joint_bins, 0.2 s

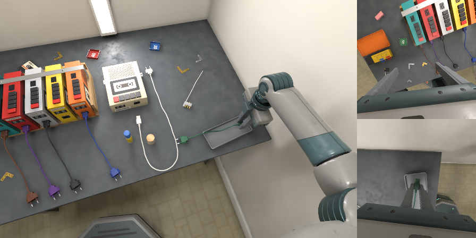R joints 112 70 -121 83 98 -80 95, 570 -608 45, 0 0 -100, -100 -10 0, 18. L joints 112 55 -86 112 -70 105 -119, 513 303 251, 0 0 -100, 0 -100 0, 128. Torso joints 575. Camera 288 -272 729, 42 -11 -90, -10 -99 8

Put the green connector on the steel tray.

125 128 128 128 128 131 128 0 128 128 128 128 128 128 128 255 128
